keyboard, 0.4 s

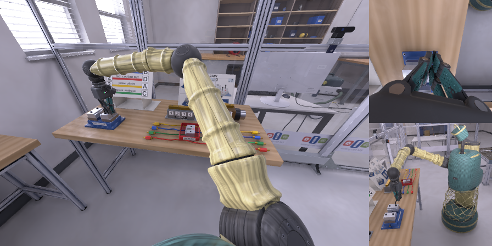R -447 350 653, 1 100 1, -45 1 -89, 5. Base. Head -42 34. Camera 479, 0 56 83, 100 0 0

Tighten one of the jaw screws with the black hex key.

> a22 s22 e30 x5 B 0 0 -0.1
